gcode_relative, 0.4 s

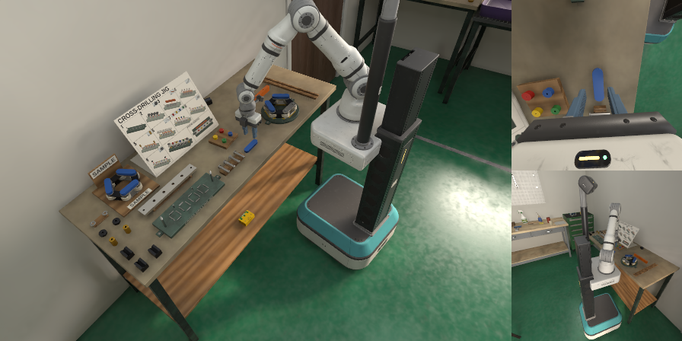R 355 384 75, 0 0 -100, -99 -16 0, 40. Base. Camera -546 1135 1136, 51 -43 -75, -71 -70 -8

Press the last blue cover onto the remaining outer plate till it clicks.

G91 G1 X-2.7 Y8.0 Z-11.9 A-0.3 B0.1 C-0.7 S39.9
